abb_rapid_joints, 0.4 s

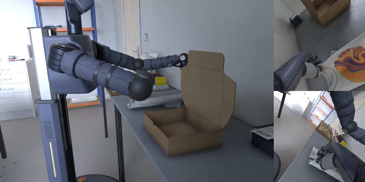R joints 71 17 -93 110 90 -39 -25, 306 142 72, -9 24 -97, -32 91 25, 0, tips 16 42 123, 22 56 125, 5 56 125, -12 50 122, -28 52 109. L joints 62 34 -49 65 76 -86 -50, 623 259 67, -8 24 -97, -33 91 25, 0, tips 17 -47 121, 21 -60 125, 4 -55 124, -12 -52 122, -28 -54 109. Torso joints 637. Base. Camera 419 -1044 433, -7 96 -25, 100 7 -4
T_ROB_R: MoveAbsJ [70.8,17.4,-93.1,110.4,89.6,-39.4,-25.4], vmax, fine, tool0;
T_ROB_R: g_MoveTo 0.0;
T_ROB_R: Set_thumb [16.1,42.5,123.0];
T_ROB_R: Set_index [21.5,56.4,125.4];
T_ROB_R: Set_middle [4.9,55.7,125.4];
T_ROB_R: Set_ring [-12.3,50.2,122.1];
T_ROB_R: Set_little [-28.0,52.1,109.5];
T_ROB_L: MoveAbsJ [62.0,34.4,-49.2,65.2,75.9,-85.9,-49.8], vmax, fine, tool0;
T_ROB_L: g_MoveTo 0.0;
T_ROB_L: Set_thumb [16.5,-46.7,121.3];
T_ROB_L: Set_index [21.0,-59.5,125.4];
T_ROB_L: Set_middle [4.4,-55.3,124.4];
T_ROB_L: Set_ring [-12.2,-52.4,121.8];
T_ROB_L: Set_little [-27.8,-54.4,108.8];
Set_torso [637.4];
Set_base [0.0,0.0,0.0];

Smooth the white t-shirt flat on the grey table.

T_ROB_R: MoveAbsJ [76.1,13.1,-93.5,110.5,88.4,-41.4,-17.7], vmax, fine, tool0;
T_ROB_R: Set_thumb [21.0,80.2,98.7];
T_ROB_R: Set_index [19.2,32.2,113.5];
T_ROB_R: Set_middle [5.0,42.9,119.0];
T_ROB_R: Set_ring [-12.3,50.1,122.0];
T_ROB_R: Set_little [-27.9,52.1,109.5];
T_ROB_L: MoveAbsJ [61.7,37.6,-46.5,67.6,79.1,-87.0,-50.7], vmax, fine, tool0;
T_ROB_L: Set_thumb [21.2,-79.7,99.5];
T_ROB_L: Set_index [19.6,-35.2,114.1];
T_ROB_L: Set_middle [4.6,-46.2,119.1];
T_ROB_L: Set_ring [-12.2,-52.3,121.8];
T_ROB_L: Set_little [-27.7,-54.3,108.8];
Set_torso [636.4];
Set_base [0.1,0.0,0.0];
